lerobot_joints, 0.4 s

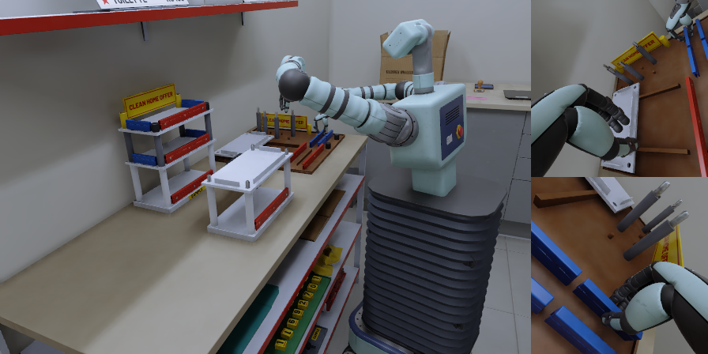R joints 71 63 -59 99 79 -70 61, 595 -210 914, 0 -1 -100, 97 26 0, 8, tips 13 27 105, 18 47 106, 4 47 105. L joints 121 73 -90 108 112 -62 43, 534 137 1117, 10 4 -99, -79 60 -6, 18, tips 13 -24 105, 18 -55 106, 4 -54 106. Torso joints 214. Base. Camera -416 1348 1507, 61 -68 -40, -76 -65 -5
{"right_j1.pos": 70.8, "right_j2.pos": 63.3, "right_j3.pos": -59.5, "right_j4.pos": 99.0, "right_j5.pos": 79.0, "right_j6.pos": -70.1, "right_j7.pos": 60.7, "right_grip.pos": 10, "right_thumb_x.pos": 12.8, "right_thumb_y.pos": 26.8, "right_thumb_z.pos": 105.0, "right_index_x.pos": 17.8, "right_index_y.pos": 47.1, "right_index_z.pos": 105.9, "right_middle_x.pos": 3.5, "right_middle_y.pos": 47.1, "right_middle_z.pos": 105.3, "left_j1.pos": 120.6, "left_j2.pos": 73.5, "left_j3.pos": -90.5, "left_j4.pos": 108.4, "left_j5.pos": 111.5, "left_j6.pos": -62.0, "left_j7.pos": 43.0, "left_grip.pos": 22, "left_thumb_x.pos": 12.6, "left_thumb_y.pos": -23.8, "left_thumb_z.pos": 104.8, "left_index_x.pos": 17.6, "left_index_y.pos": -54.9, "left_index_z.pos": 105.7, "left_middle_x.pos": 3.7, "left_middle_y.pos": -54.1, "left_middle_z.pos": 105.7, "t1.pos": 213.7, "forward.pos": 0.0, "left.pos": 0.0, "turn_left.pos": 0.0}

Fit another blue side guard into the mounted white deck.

{"right_j1.pos": 71.2, "right_j2.pos": 63.5, "right_j3.pos": -59.4, "right_j4.pos": 99.1, "right_j5.pos": 79.6, "right_j6.pos": -70.5, "right_j7.pos": 60.7, "right_grip.pos": 0, "right_thumb_x.pos": 13.8, "right_thumb_y.pos": 39.8, "right_thumb_z.pos": 101.0, "right_index_x.pos": 17.8, "right_index_y.pos": 42.1, "right_index_z.pos": 103.9, "right_middle_x.pos": 3.5, "right_middle_y.pos": 45.8, "right_middle_z.pos": 103.9, "left_j1.pos": 120.9, "left_j2.pos": 72.5, "left_j3.pos": -91.0, "left_j4.pos": 108.6, "left_j5.pos": 110.1, "left_j6.pos": -62.0, "left_j7.pos": 45.7, "left_grip.pos": 22, "left_thumb_x.pos": 12.7, "left_thumb_y.pos": -24.2, "left_thumb_z.pos": 104.7, "left_index_x.pos": 17.6, "left_index_y.pos": -54.9, "left_index_z.pos": 105.7, "left_middle_x.pos": 3.7, "left_middle_y.pos": -54.2, "left_middle_z.pos": 105.6, "t1.pos": 213.7, "forward.pos": 0.0, "left.pos": 0.1, "turn_left.pos": 0.0}
